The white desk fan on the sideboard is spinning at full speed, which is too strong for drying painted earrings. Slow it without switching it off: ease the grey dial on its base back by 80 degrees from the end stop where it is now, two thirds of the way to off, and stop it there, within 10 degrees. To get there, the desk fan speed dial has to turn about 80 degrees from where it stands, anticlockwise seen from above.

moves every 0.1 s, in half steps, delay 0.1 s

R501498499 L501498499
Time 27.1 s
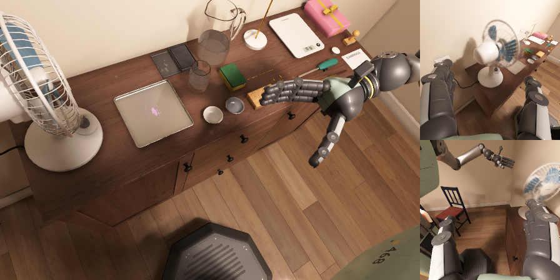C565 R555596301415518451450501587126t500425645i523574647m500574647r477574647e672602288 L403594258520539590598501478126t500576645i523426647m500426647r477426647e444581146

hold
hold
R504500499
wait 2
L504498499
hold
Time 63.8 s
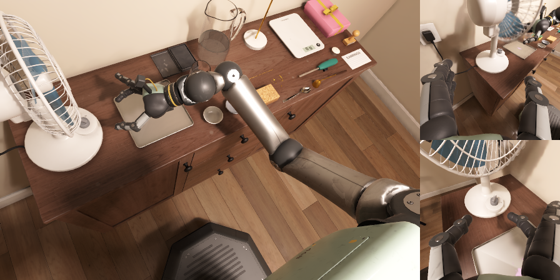C565 R465657334413548489487500599065t500457645i523600631m500540646r477602629e584658310 L403639258520539590598501478126t500576645i523426647m500426647r477426647e445627146

hold
hold
hold
hold
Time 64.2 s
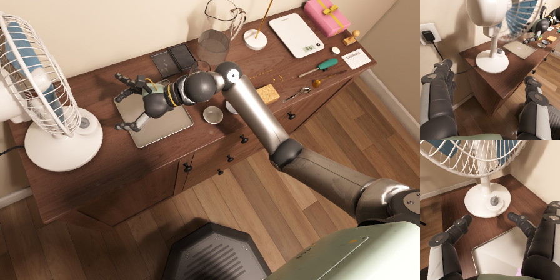C565 R465657334413548489487500599065t500457645i523600631m500540646r477602629e584658310 L403639258520539590598501478126t500576645i523426647m500426647r477426647e445627146

hold
hold
hold
hold
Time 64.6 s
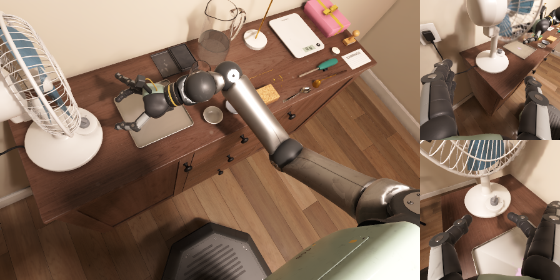C565 R465657334413548489487500599065t500457645i523600631m500540646r477602629e584658310 L403639258520539590598501478126t500576645i523426647m500426647r477426647e445627146

hold
hold
hold
hold
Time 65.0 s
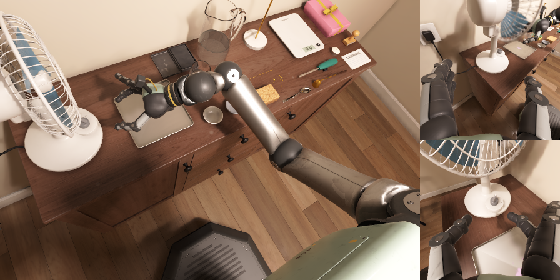C565 R465657334413548489487500599065t500457645i523600631m500540646r477602629e584658310 L403639258520539590598501478126t500576645i523426647m500426647r477426647e445627146

hold
hold
hold
hold
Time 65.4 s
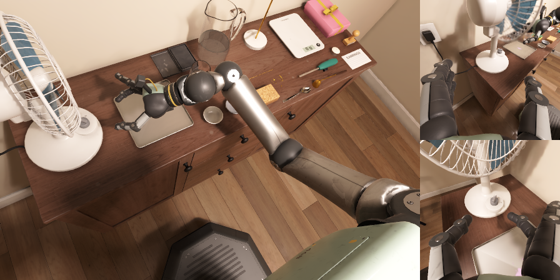C565 R465657334413548489487500599065t500457645i523600631m500540646r477602629e584658310 L403639258520539590598501478126t500576645i523426647m500426647r477426647e445627146

hold
hold
hold
hold
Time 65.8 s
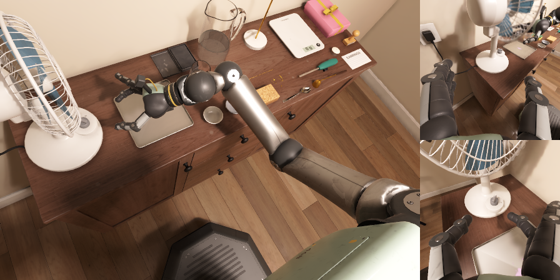C565 R465657334413548489487500599065t500457645i523600631m500540646r477602629e584658310 L403639258520539590598501478126t500576645i523426647m500426647r477426647e445627146

done
